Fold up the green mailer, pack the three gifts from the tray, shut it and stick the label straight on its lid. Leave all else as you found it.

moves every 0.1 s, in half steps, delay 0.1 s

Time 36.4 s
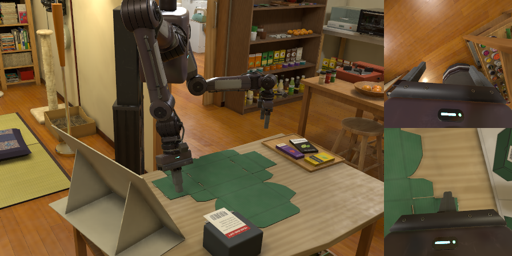C523 R492676523518594471416500446000e461536531 L598689706500600500498500400110e510640706

hold
R498494501 L499496503
R498482501e494488500 L499484503e503484501
R499468503e496472500 L498466501e503466501
R498454501e498458501 L498452501e502458499
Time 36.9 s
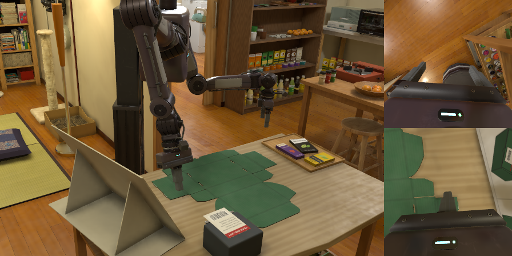C523 R493673523518594471416500446000e461535532 L598687706500600500498500400110e510639706

R496446502e496448506 L498446501e503458497
R496452502e497454503 L498454501e504458498
R499460503e501462497 L499460503e503458501
R501460502e501462497 L499460503e501458502
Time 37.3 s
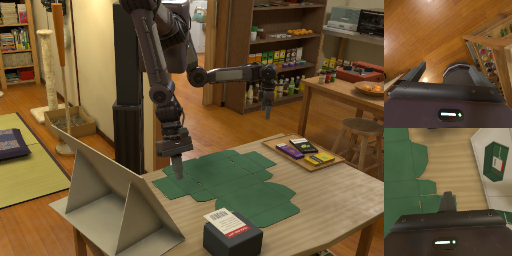C523 R492662523518594471416500446000e460524533 L598676706500600500498500400110e510630705

R498458501e500460500 L499458503e503458501
R496464502e503466497 L496466502e501460502
R497476503e505480491 L496478502e500466506
hold
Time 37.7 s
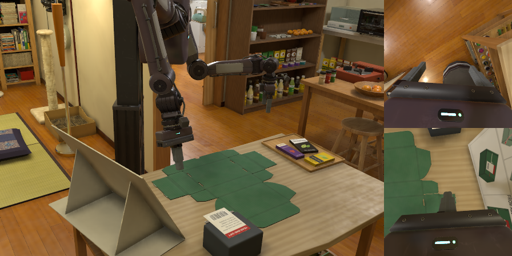C523 R492654523518594471416500446000e460516532 L598668706500600500498500400110e510621705

hold
hold
hold
hold
L501498502
